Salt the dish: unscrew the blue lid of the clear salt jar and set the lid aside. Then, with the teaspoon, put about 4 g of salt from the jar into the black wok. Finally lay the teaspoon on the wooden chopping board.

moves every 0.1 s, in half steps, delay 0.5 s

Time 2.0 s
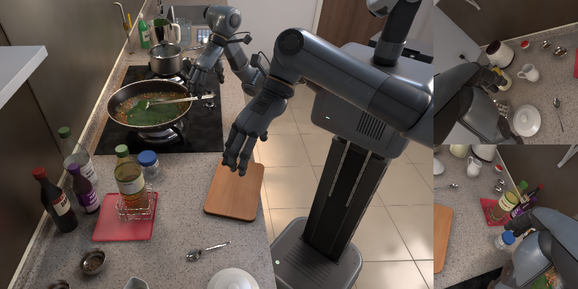C542 R493634474499600500432499427096t517487622i529606624m506607625r482607621e538662524 L516617374500600500569499573096t517513622i529394623m506393625r482393621e605585342

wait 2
Lr501511502
Lr504542495
Lr505563468
Lr503550450
Lr501523457
hold
Lr500501493
Lr500499495
hold
L498506502504498501500
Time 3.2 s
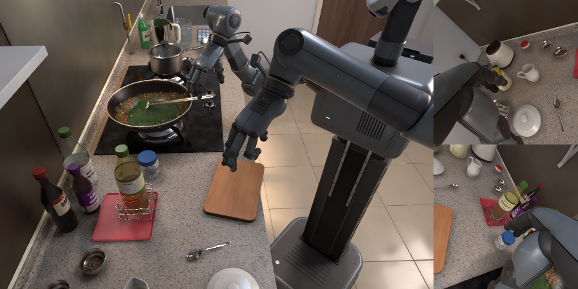C542 R493634474499600500431499427096t517487622i529606624m506607625r482607621e538662524 L516617374500600500569499573096t517513622i529394623m506393625r487459582e605585342

L497516507509496502500
L496526511513494504500
L495536515519492504500
L494546522527490505500
L495554527534486506500
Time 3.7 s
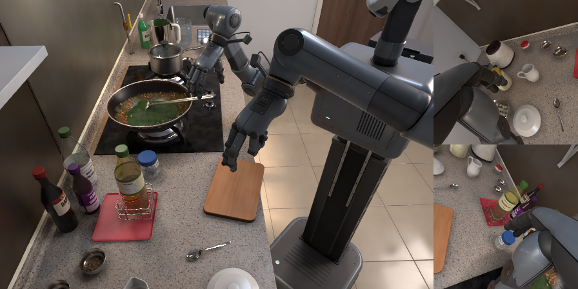C542 R493634474499600500432499427096t517487622i529606624m506607625r482607621e538662524 L516617374500600502568499573096t517513622i529394623m506393625r487460567e605585341

L496558533538482505500
L497562539544478506500e503554485
L499566547552474504500e507558484
L504568552557468501500
L507566558560464496500
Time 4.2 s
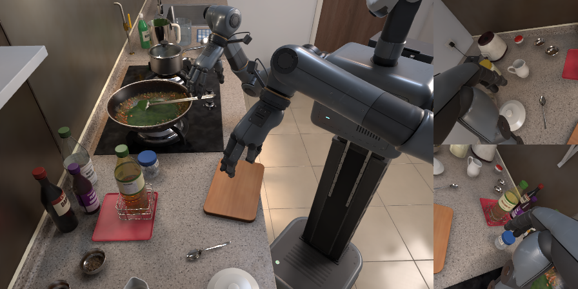C542 R493634474499600500432499427096t517487622i529606624m506607625r482607621e538662524 L515626379496598519563488577096t517513622i529394623m506393625r487460567e605594339

L510564561566460493500
L513560565573454490500
L517550566578450483500
L521544565581446476500e529592504
L522536561584442469500e536592509
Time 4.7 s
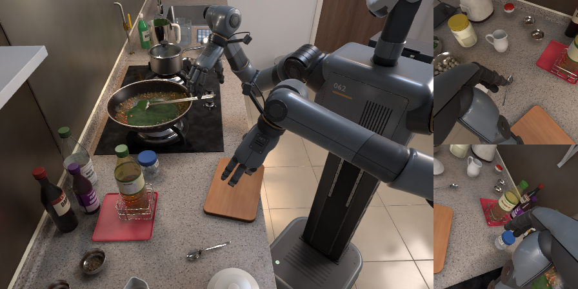C542 R493634474499600500432499427096t517487622i529606624m506607625r482607621e538662524 L514645395481576562541448575096t517513622i529394623m506393625r487460567e606611335

L524528559588442462500e542596516
L521518555594440457500
L513508548597440453500
L506498540600440448500
L497490529604442447500
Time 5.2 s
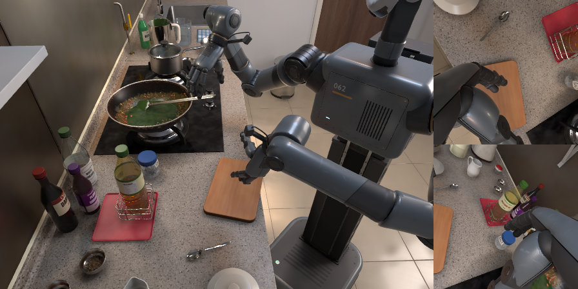C542 R493634474499600500432499427096t517487622i529606624m506607625r482607621e538662524 L517656412455531584503407536096t517513622i529394623m506393625r487460567e613637336

L489486518610442446500e547578554
L481484506612444446500
L478484494616446447500
L476486480619448450500
L477492468622452456500
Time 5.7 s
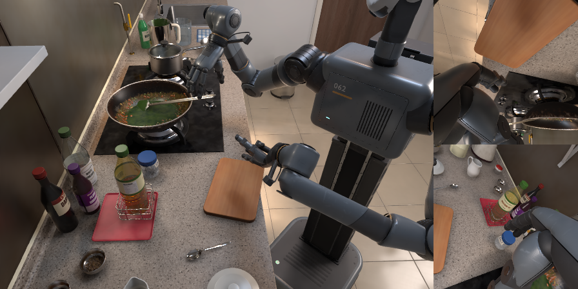C542 R493634474499600500432499427096t517487622i529606624m506607625r482607621e538662524 L519656424416492554469426441096t517513622i529394623m506393625r487460567e626662346

L482498459623454462500
L486506450622456466500e536542579
L493514444619458471500e531534577
L499522441616458477500e530530580
L507530440613456484500e527524576
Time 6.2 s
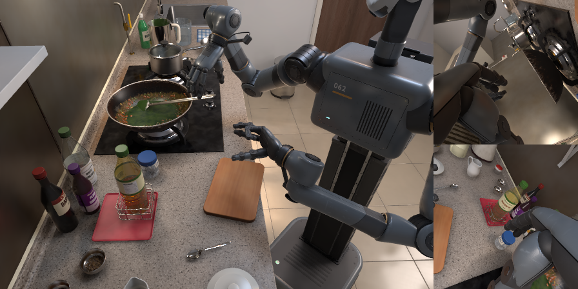C542 R493634474499600500432499427096t517487622i529606624m506607625r482607621e538662524 L512653420401515500507543410096t517513622i529394623m506393625r487460567e636679363

L515534440606456490500e526518572
L521542443598456493500e524512569
L526546446591456499500e521506565
L529548452582456500500e518504560
L534548457572456502500e515502554
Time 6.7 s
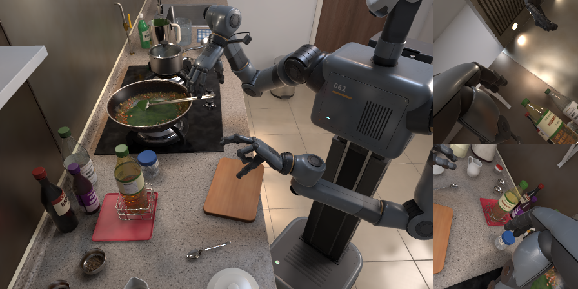C542 R493634474499600500432499427096t517487622i529606624m506607625r482607621e538662524 L511658405410543495544590496096t517513622i529394623m506393625r487460567e645688383

L536546464564458502500e512500549
L535544471556462503500e511498545
L534540477547466503500e508496539
L533536479539468503500e506496533
L528528484531474502500e503496526
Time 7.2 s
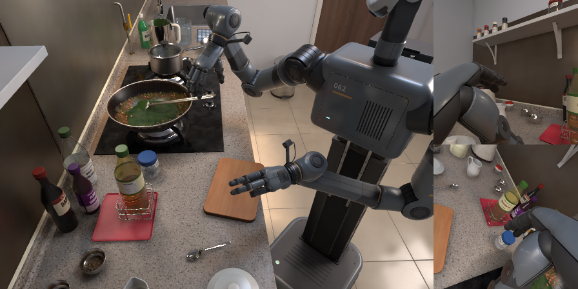C542 R493634474499600500432499427096t517487622i529606624m506607625r482607621e538662524 L519672389412547499525548584096t517513622i529394623m506393625r487460567e651689400

L520522490523480502500e502498520
L515514495515486501500e501498514
L509510496508492500500e500498508
L504504499504496499500e499500504
hold
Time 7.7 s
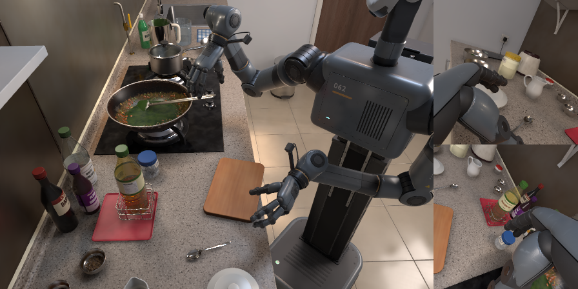C542 R493634474499600500432499427096t517487622i529606624m506607625r482607621e538662524 L528681383412546492496510599096t517513622i529394623m506393625r487460567e653689409

hold
hold
Rr500499500
Rr502482501
Rr504452490
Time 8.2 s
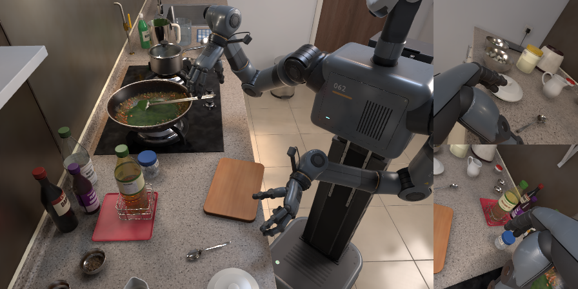C542 R493634474499600500432499427096t517487622i529606624m506607625r482607621e538662524 L531684382412547488486500599096t517513622i529394623m506393625r487460567e654688412

Rr505439462
Rr503458451
Rr501483463
Rr500497481
Rr500500492
Rr500500495
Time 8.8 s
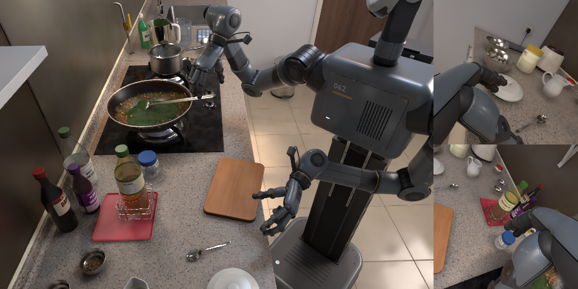C542 R493634474499600500432499427096t517487622i529606624m506607625r486557608e538662524 L531684382412547488487500599096t517513622i529394623m506393625r487460567e654688412

Rr500500498
R499498496502496502500
R500496490503488506500
R499496482506482509500
R495494476508478511500e480496490
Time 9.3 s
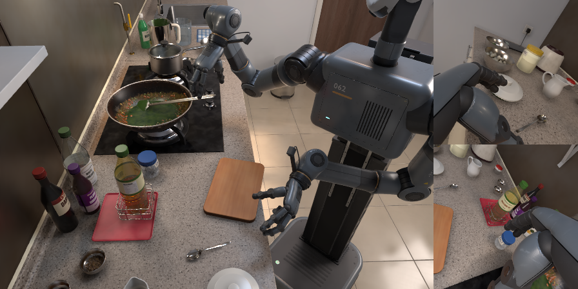C542 R493634474499600500432499427096t517487622i529606624m506607625r487541567e538662524 L531684382412547488487500599096t517513622i529394623m506393625r487460567e654688412

R495492473509472513500e475496485
R495492466511466516500e473494485
R495490462514462520500e469490486
R494486458515458524500e464486483
R495484452518452527500e462484481
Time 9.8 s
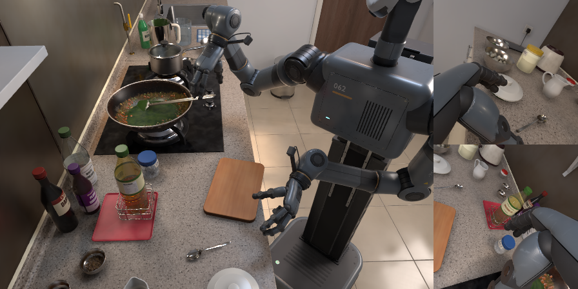C542 R492633471493600504441499419096t517487622i529606624m506607625r487540567e535660524 L531684382412547488487500599096t517513622i529394623m506393625r487460567e654688412

R496482448520446529500e459480479
R498480445521442533500e459476477
R497478444523440536500e459474475
R498476439526436538500e456468474
R502474436528434541500e456464474
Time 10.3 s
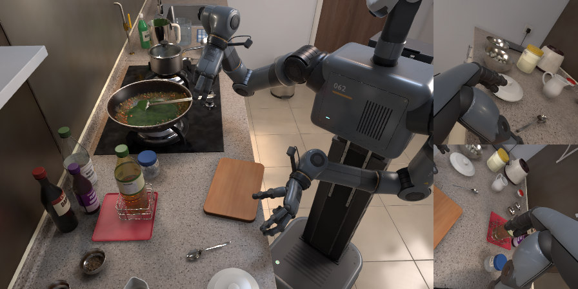C542 R490630460471595511475503403096t517487622i529606624m506607625r487540567e526657519 L531684382413547488487500599096t517513622i529394623m506393625r487460567e654688412

R504474436529432543500e458460474
R503472434532430547500e460456473
R505470434534428548500e461450475
R510470435536426550500e465446476
R512472435539426552500e469444477
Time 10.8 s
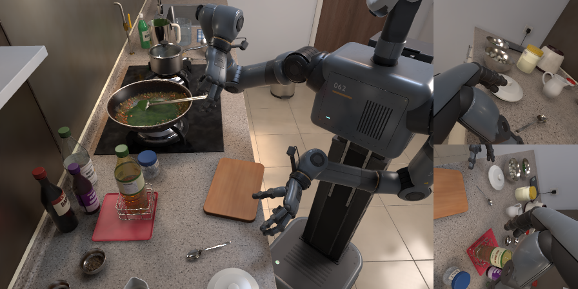C542 R488623444435576504527528408096t517487622i529606623m506607625r487540567e514648512 L531684382413547488486500599096t517513622i529394623m506393625r487460567e654688412

R512474437541426551500e473440479
R513476440543428553500e478438482
R512478445545428552500
R511482451547430552500
R510486457550432549500e493432493
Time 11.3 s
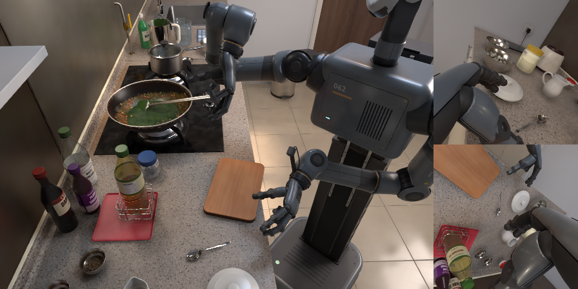C542 R489614425414543472552572455096t517487622i529606623m506607625r487540567e504634505 L531684382412547488486500599096t517513622i529394623m506393625r487460567e654688412

R509490464552434549500e500430500
R504494471554436547500e505434505
R502496479553438543500e512438508
R495498487555442540500e514442511
R491502496556446536500e517446515
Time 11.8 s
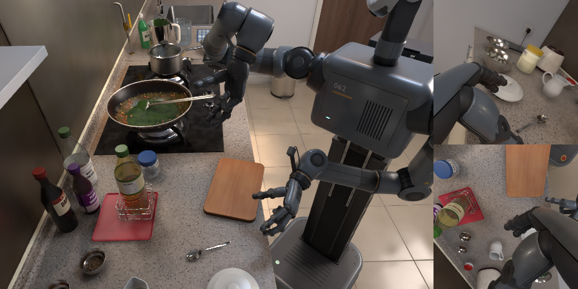C542 R493608408433526431511596526096t517487622i529606623m506607625r487540567e499616502 L531684382412547488486500599096t517513622i529394623m506393625r487460567e654688412

R487502505555448532500e522450520
R482502514555452530500e526454530
R478504523554456526500e530458529
R477504529553458522500e530466531
R476504535551460519500e533472532
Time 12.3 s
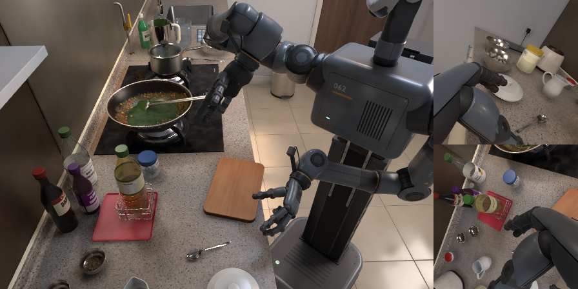C542 R493609404459543420459570558096t517487622i529606623m506607625r487540567e502599504 L531684382413547488487500599096t517513622i529394623m506393625r487460567e654688412

R475506539547462513500e533478534
R474506546545464512500
R475506548542466508500
R477508549540468505500
R481508551537468503500e530502531
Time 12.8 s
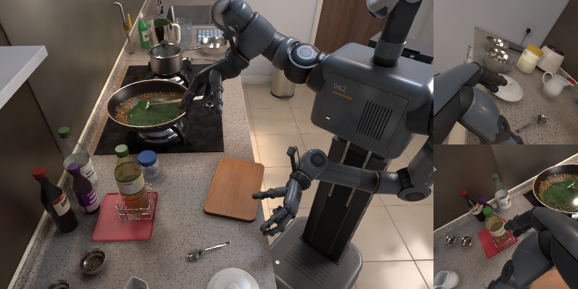C542 R488611411476573436422525557096t517487622i529606623m506607625r487540567e510589512 L531684382412547488487500599096t517513622i529394623m506393625r487460567e654688412

R483508550535470503500e527510532
R484508546531470500500e524512528
R486512545528472499500e525510526
R490512543524474499500e525514526
R492514540522474498500e523516522
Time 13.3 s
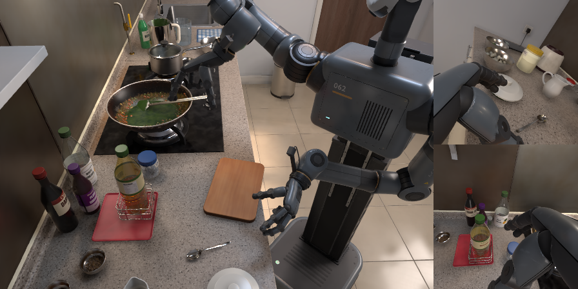C542 R482614425487592463406501535096t517487622i529606623m506607625r487540567e519586521 L531684382412547488487500599096t517513622i529394623m506393625r487460567e654688412

R493512536518476497500e518520519
R494512532516478497500e516520517
R497512527514480497500e515516515
R496512523512482498500e512514512
R498510519510484498500e510514510
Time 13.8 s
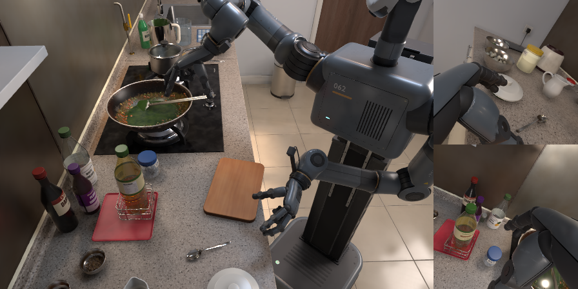C542 R479617437494599484400496508096t517487622i529606623m506607625r487540567e526590528 L531684382413547488487500599096t517513622i529394623m506393625r487460567e654688412

R499508516508486498500e510514508
R501508514508488498500e507512507
R500506510506490499500e505508505
R499504506e503506504
R500502502500496500500
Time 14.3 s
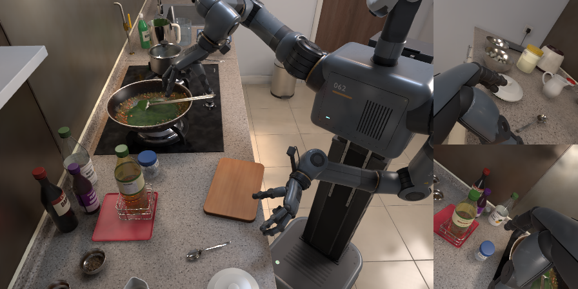C542 R477620445499600496401498489096t517487622i529606623m506607625r487540567e530595532 L531684382412547488487500599096t517513622i529394623m506393625r487460567e654688412

R500502500500498500500
R500500500
hold
hold
R480516500t500503501i500498501m500497500
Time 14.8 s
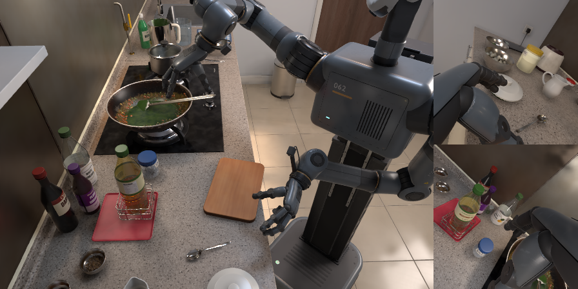C542 R477622448500600500402499481096t517487622i529606623m506607625r487540567e531597533 L531684382412547488487500599096t517513622i529394623m506393625r487460567e654688412

R455534499t500505501i500496501m500495500
R433550499t500505501m500495500
R418560498502500498500t500503501i499494501m500495500
R412564497t500505501i500498500m500499500
R412566497t500512502i500495501m500496500r500500498
R416570500t500503501i500499500m500499500r500500501
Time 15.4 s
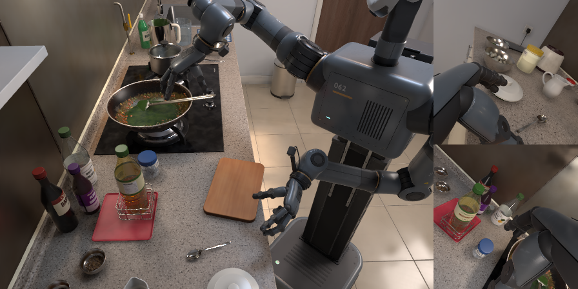C542 R471626447500600500402500481096t517491623i529603624m506603625r487540567e530596533 L531684382412547488487500599096t517513622i529394623m506393625r487460567e654688412

R423576501t500507501i500496501m500494500r500500499
R435586500t500496499i500500499m500499500r500500501
R447596498t500502500i500499500m500498500r500500499
R459598500t500495498i500502499m500502500r500500501
R471594499
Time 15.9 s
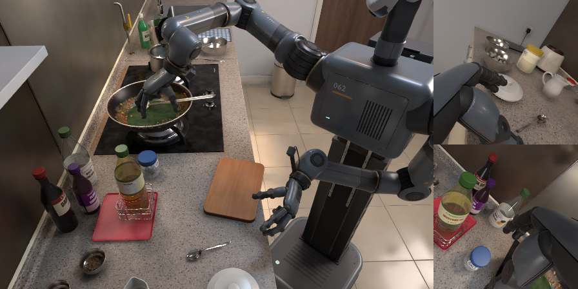C542 R450643447502600501402502481082t517500625i528597625m506599625r487540566e522592526 L531684382413547488487500599096t517513622i529394623m506393625r487460567e654688412

R482576500t500496499
R488554500
R494528501
hold
hold
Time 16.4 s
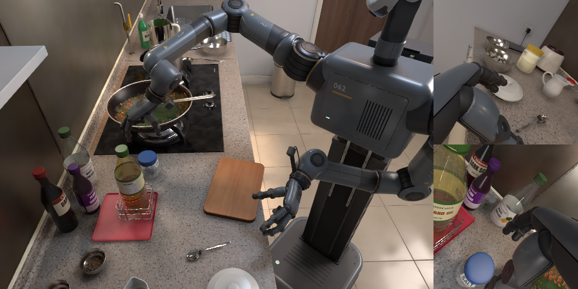C542 R435670446501600501402501481085t517497623i528598625m506598625r487540567e513592517 L531684382413547488487500599096t517513622i529394623m506393625r487460567e654688412

hold
hold
R498520500
R496540503
R497552505498500502500
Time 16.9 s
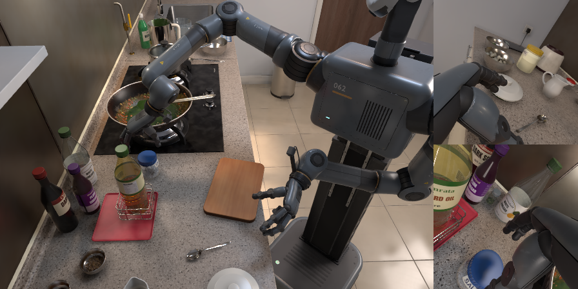C542 R434675447501600501402501482086t517495623i528598624m506598625r487540567e510593514 L531684382412547488487500599096t517513622i529394623m506393625r487460567e654688412

R497554505
R498546502e486502480
R500536500
R500520500
hold
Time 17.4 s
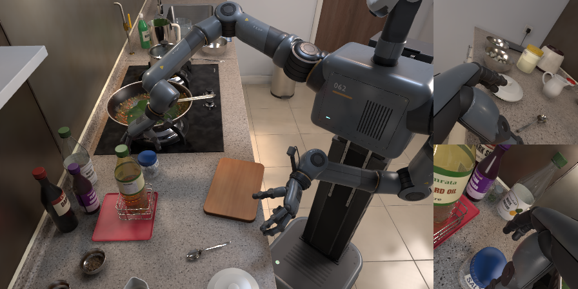C542 R433684447500600500402500482086t517495623i528598624m506598625r487540567e508594512 L531684382413547488487500599096t517513622i529394623m506393625r487460567e654688412

hold
R502498500
Rt500503500i500496500m500497500
Rt500509500i499491500m500492500
Rt500512500i499487500m500488500
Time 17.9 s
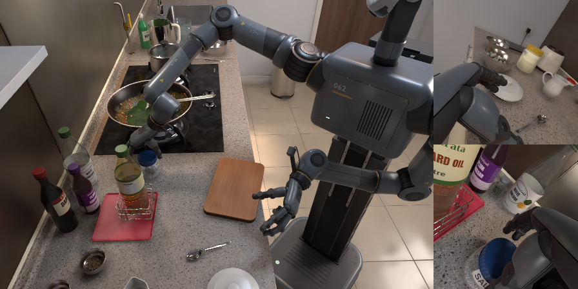C542 R433690447500600500402500482086t517495623i528598624m506598625r487540567e506595509 L531684382413547488487500599096t517513622i529394623m506393625r487460567e654688412

Rt500508500i499487500m500488500
Rt500496500i499487500m500488500
Rt500497500i500499500
Rt501517500i500497500m500497499r500500498
Rt502535496i500493499m500494498r500500497
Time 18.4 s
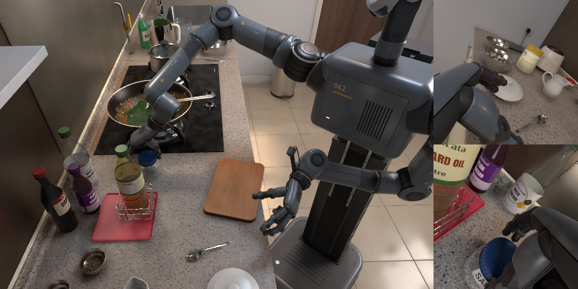C542 R433690447500600500402500482071t517503624i527589625m506591625r487540567e506595509 L531684382412547488487500599096t517513622i529394623m506393625r487460567e654688412

Rt502542493i499483498m500488497r500500497
Rt502536493i498480497m500484496r500500497
Rt503536492i498476496m500479495r500500497
Ri498477496r500500497
Rt505537492m500480495r500500497
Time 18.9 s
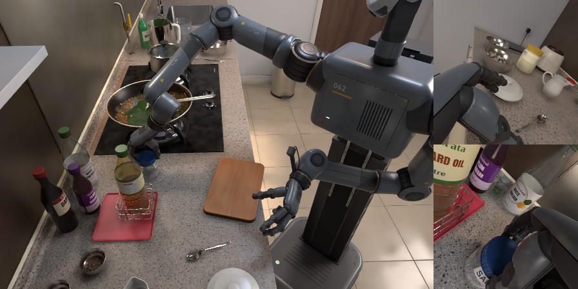C542 R433690447500600500402500482059t517508624i527583625m506583624r487540565e506595509 L531684382412547488487500599096t517513622i529394623m506393625r487460567e654688412

R500494500
R502474500i498479497r500501497
R512452500500504500500
R549454501500512500500
R584464502500522500500m500482496r500501499
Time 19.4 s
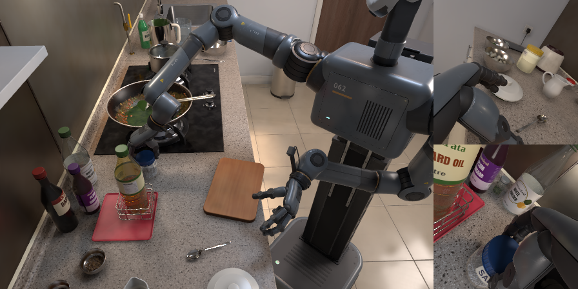C542 R433690447500600500402500482057t515508624i527582624m506582624r487540560e506595509 L531684382413547488487500599096t517513622i529394623m506393625r487460567e654688412

R602474501502528500500
R607478497502530500500
R600484489500532498500
R586488479500536498500
R566492465502538500500
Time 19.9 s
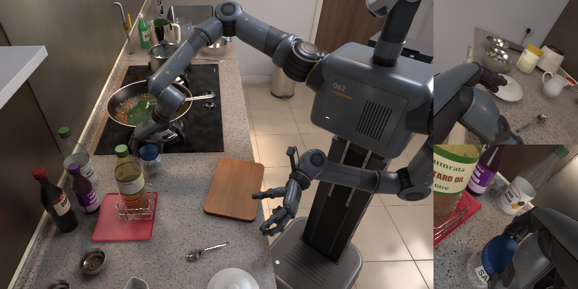C542 R443682448500600499400500490057t516508624i527582625m506582624r487542557e512593516 L531684382413547488487500599096t517513622i529394623m506393625r487460567e654688412

R548494452502538500500
R536496444502538498500
R532498443502538498500e450488412
R530498445502538500500e456490409
R528494446500538502500
